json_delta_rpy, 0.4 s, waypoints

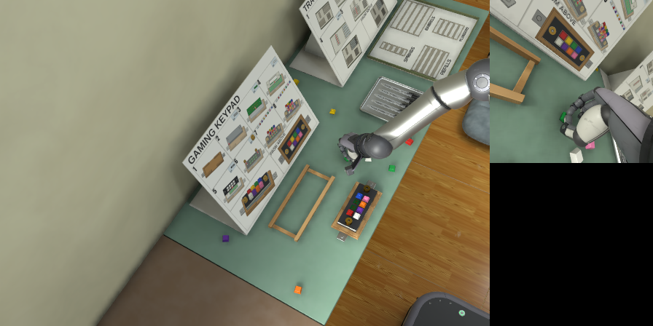R 562 -182 10, 0 0 -100, 88 -48 0, 0, tips 14 32 91, 16 44 92, 5 37 55, -8 34 50. Base. Camera 273 583 1312, 35 -40 -85, -84 -53 -10

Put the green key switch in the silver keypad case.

{"arm": {"position": {"x": -3.7, "y": 5.6, "z": 31.8}, "rotation": {"roll": 0.1, "pitch": 0.1, "yaw": 4.1}, "grip": 0.01, "thumb": {"thumb_x": 0.9, "thumb_y": 6.7, "thumb_z": -3.1}, "index": {"index_x": 0.8, "index_y": -5.7, "index_z": -4.0}, "middle": {"middle_x": 0.0, "middle_y": 1.0, "middle_z": -2.0}, "ring": {"ring_x": 0.0, "ring_y": 1.0, "ring_z": -2.0}}, "base": {"forward": 0.1, "left": 0.1, "turn_left": 0.0}}
